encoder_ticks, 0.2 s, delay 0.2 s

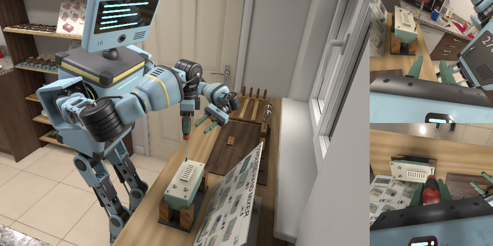R joints 121 36 -83 96 105 -105 -136, 467 -172 295, -1 0 -100, -33 94 0, 33. L joints 84 26 -67 73 -44 81 -65, 477 24 183, -46 -81 -36, -88 40 24, 42. Torso joints 483. Base. Camera 714 -910 760, -28 82 -50, 94 33 2
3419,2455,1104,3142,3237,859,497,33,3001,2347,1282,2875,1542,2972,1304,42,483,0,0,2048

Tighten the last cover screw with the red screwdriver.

3428,2458,1085,3148,3242,874,495,0,3001,2346,1282,2874,1542,2972,1304,42,483,0,0,2048
